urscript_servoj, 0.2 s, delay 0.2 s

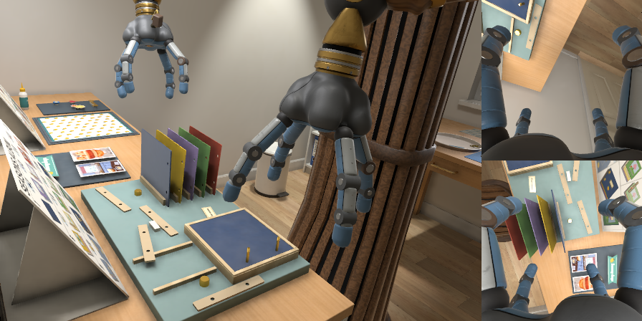R joints 68 72 -108 116 73 -64 109, 580 -221 308, 9 32 -94, 55 -81 -22, 160, tips 0 -92 179, 87 0 179, 0 87 179, -87 0 179. L joints 68 78 -114 115 58 -70 35, 597 350 278, 17 4 -99, -93 35 -14, 195, tips 0 110 179, 110 0 179, 0 -110 179, -110 0 179. Torso joints 620. Base. Camera 979 676 531, -58 -72 -38, -80 59 10
servoj([1.1785, 1.2593, -1.8923, 2.0317, 1.2756, -1.1207, 1.8953]) # right
rq_move(46) # right
set_thumb([0.000, -0.092, 0.179]) # right
set_index([0.087, 0.000, 0.179]) # right
set_middle([0.000, 0.087, 0.179]) # right
set_ring([-0.087, 0.000, 0.179]) # right
servoj([1.1909, 1.3541, -1.9909, 2.0098, 1.0150, -1.2288, 0.6195]) # left
rq_move(0) # left
set_thumb([0.000, 0.110, 0.179]) # left
set_index([0.110, 0.000, 0.179]) # left
set_middle([0.000, -0.110, 0.179]) # left
set_ring([-0.110, 0.000, 0.179]) # left
set_torso([0.620])
set_base([0.000, 0.000, 0.0000])

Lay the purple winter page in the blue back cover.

servoj([1.4515, 1.1805, -2.0266, 2.0058, 1.4506, -0.9717, 1.3563]) # right
rq_move(82) # right
set_thumb([0.000, -0.079, 0.179]) # right
set_index([0.070, 0.000, 0.179]) # right
set_middle([0.000, 0.070, 0.179]) # right
set_ring([-0.070, 0.000, 0.179]) # right
servoj([1.0937, 1.3031, -2.1293, 2.1318, 0.7339, -1.2306, 0.6429]) # left
set_base([0.000, 0.000, -0.0002])
